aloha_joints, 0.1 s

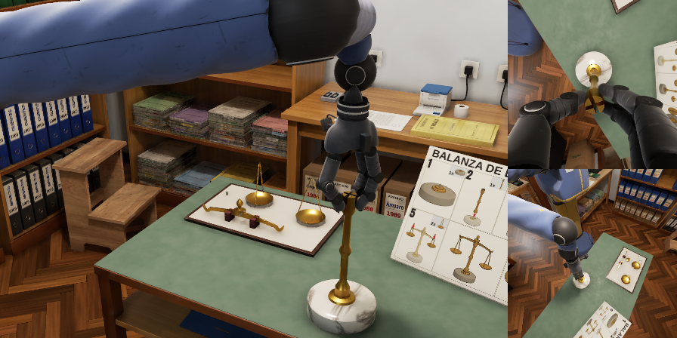R joints 114 60 -123 93 -79 10 142, 757 -567 1128, -2 -2 -100, 93 -37 -1, 17, tips 0 -20 175, 15 18 177, -15 20 177. Torso joints 858. Base. Camera -166 -1076 1670, 71 57 -41, 63 -78 0
[1.991, 1.039, -2.143, 1.615, -1.384, 0.181, 2.480, 0.11, 0.000, -0.020, 0.175, 0.015, 0.018, 0.177, -0.015, 0.020, 0.177, 0.858, 0.000, 0.000, 0.000]

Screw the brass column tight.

[1.979, 1.044, -2.124, 1.617, -1.393, 0.170, 2.639, 0.01, 0.000, -0.005, 0.169, 0.015, 0.007, 0.173, -0.015, 0.008, 0.173, 0.858, 0.000, 0.000, 0.000]
